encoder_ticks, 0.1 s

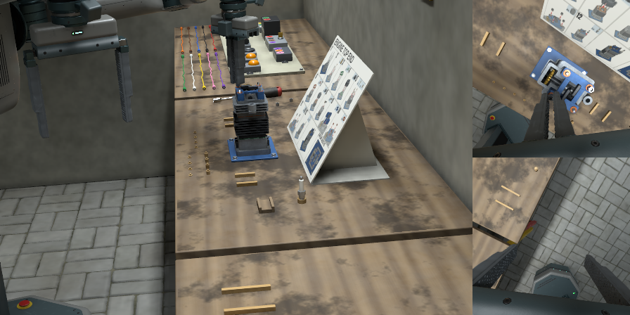R joints 117 35 -107 52 -72 103 -125, 732 -405 348, 0 1 -100, -64 -77 0, 128. L joints 94 55 -81 94 -87 101 -69, 621 389 198, 0 -1 -100, 95 -32 0, 9. Torso joints 653. Base. Camera 1492 -1371 734, -42 83 -36, 90 43 -6
3376,2449,836,2634,1225,3216,629,128,3114,2679,1123,3121,1059,3197,1261,9,653,0,0,2048

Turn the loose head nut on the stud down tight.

3376,2448,836,2634,1225,3216,629,128,3106,2679,1135,3122,1052,3205,852,0,653,0,0,2048
